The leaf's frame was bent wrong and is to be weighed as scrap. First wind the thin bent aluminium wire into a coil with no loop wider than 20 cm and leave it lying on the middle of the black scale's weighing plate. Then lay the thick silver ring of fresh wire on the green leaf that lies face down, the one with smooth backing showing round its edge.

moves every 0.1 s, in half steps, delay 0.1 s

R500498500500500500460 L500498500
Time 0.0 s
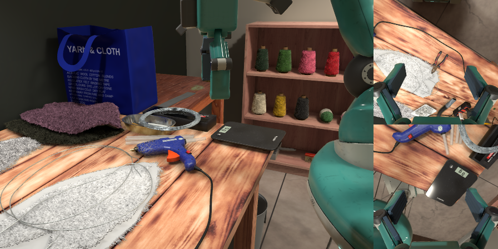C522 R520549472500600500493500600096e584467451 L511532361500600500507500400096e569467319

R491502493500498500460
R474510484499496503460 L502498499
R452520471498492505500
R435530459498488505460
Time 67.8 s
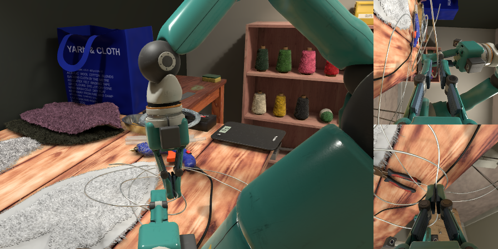C522 R493582370507598482597497523001e540485414 L489577352490500600500400500014e535517285

R506496515500456504500 L504496499501496502500
R507496519498444505500 L506496500500492500500
R505498519498440505500 L507496502500490500500
R506498521500438504500 L507496502500488500500
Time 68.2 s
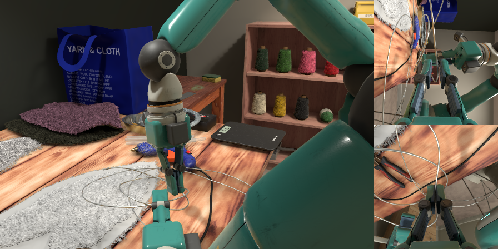C522 R494582374509598484582502557001e540485415 L489576352486500599500400500014e536516285

R504496522498438505500 L509498501500486500500
R500494522496438506500 L511498500500484500500
R496494523498438505500 L512496502500484500500
R492492523497440508500 L510492503500482500500
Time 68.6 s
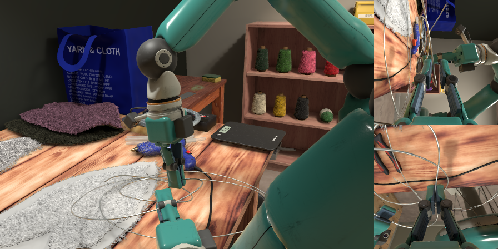C522 R494581379512598487547506588001e540485417 L491576352475500597500400500014e537513283

R489492521494440507500 L510490503500482500500
R485490523494438507500 L512488502500482500500
R482488520495438509500 L510486503500482500500
R479488519495440509500 L510486503500484500500
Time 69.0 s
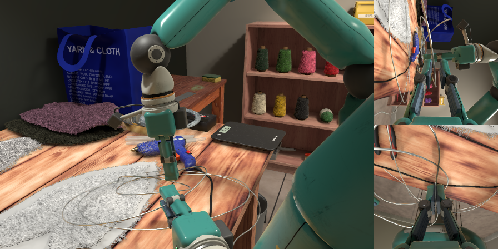C522 R492580383513599488508511599001e539486419 L493575352463500593500400500014e540509282

R475488518492440507500 L509486501501486502500
R472490517492438507500 L509488501500486500500
R469490514492438507500 L509488501500488500500
R470492512492442507500 L507488502498490501500
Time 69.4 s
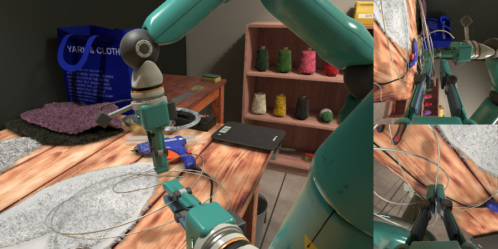C522 R485578387512599489457515589001e538488420 L495572353451500587500400500014e541505283

R476496509493452505500 L504492500500494500500
R481498507495464504500 L503494501
R490498502497482503500 L502496499500498500500
hold
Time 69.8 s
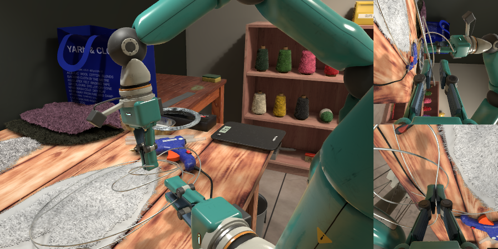C522 R480578389512599488431517571001e535491420 L495571353448500585500400500014e542504283

hold
hold
hold
hold
